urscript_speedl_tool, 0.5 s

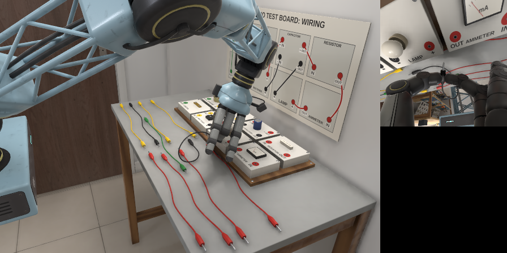R 77 427 765, -39 92 -9, 4 -8 -100, 4, tips 0 -16 159, 30 108 170, 0 11 161, -30 108 170. Camera 503, 0 46 89, 100 0 0

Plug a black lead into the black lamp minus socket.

speedl(in_tool([0.017, -0.042, 0.055, -0.07, -0.08, -0.16]), a=5)
rq_move(255)
set_thumb([0.000, -0.008, 0.004])
set_index([0.000, -0.006, 0.002])
set_middle([0.000, 0.016, 0.008])
set_ring([0.000, -0.006, 0.002])
